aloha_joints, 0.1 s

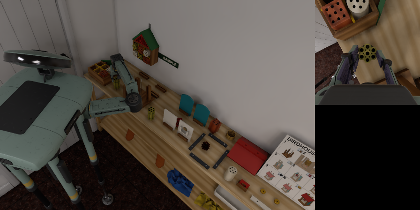R joints 76 95 -77 116 98 -79 8, 709 -81 106, 30 20 -93, 56 -83 0, 46. Torso joints 612. Base. Camera -479 -611 1187, 67 11 -73, 22 -97 6
[1.322, 1.660, -1.344, 2.021, 1.705, -1.371, 0.136, 0.38, 0.612, 0.000, 0.000, 0.000]

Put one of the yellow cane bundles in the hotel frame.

[1.297, 1.702, -1.285, 1.988, 1.753, -1.416, 0.130, 0.31, 0.612, 0.000, 0.000, 0.000]
